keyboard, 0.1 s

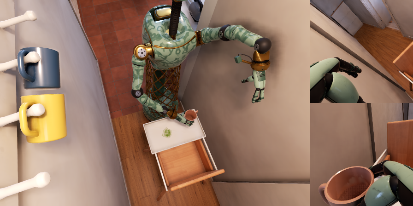R 251 1171 401, 71 59 39, 48 1 -88, 71, tips 11 -2 105, 18 82 106, 3 80 105. L 418 693 359, 0 100 0, -30 0 95, 81, tips 13 10 103, 18 -89 104, 3 -90 105. Camera 1974, 1 92 40, 100 -2 0

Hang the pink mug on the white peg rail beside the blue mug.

R> x15
